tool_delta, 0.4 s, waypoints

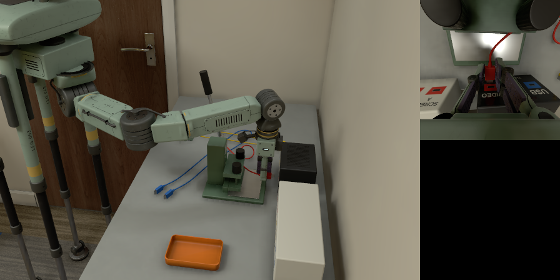R 163 752 1060, 0 100 9, 17 -9 98, 20. Base. Camera 815, 0 51 86, 100 1 0

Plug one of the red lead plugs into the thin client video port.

R492503500502499500480 B500500500
